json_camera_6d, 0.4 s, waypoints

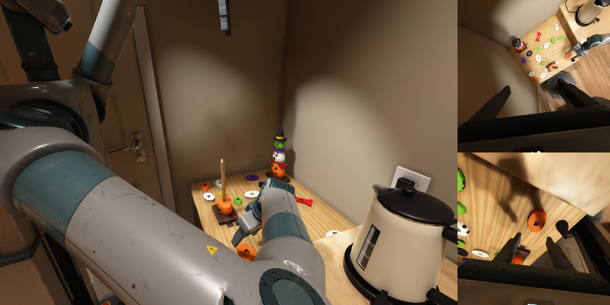R 51 277 677, -25 68 69, -81 25 -54, 68. L -8 -471 791, 10 92 37, -9 38 -92, 128. Base. Camera 577, -3 -92 -38
{"right": {"position": [0.051, 0.277, 0.677], "rotation": [0.533, 0.695, -0.482, -0.807, 0.247, -0.536], "gripper": 0.068}, "left": {"position": [-0.008, -0.471, 0.791], "rotation": [0.991, -0.061, -0.123, -0.091, 0.381, -0.920], "gripper": 0.128}, "base": [0.000, 0.000, 0.000]}

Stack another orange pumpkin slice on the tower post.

{"right": {"position": [0.059, 0.323, 0.682], "rotation": [0.478, 0.726, -0.494, -0.845, 0.227, -0.484], "gripper": 0.068}, "left": {"position": [-0.007, -0.471, 0.793], "rotation": [0.991, -0.059, -0.122, -0.091, 0.380, -0.921], "gripper": 0.128}, "base": [0.000, 0.000, 0.000]}
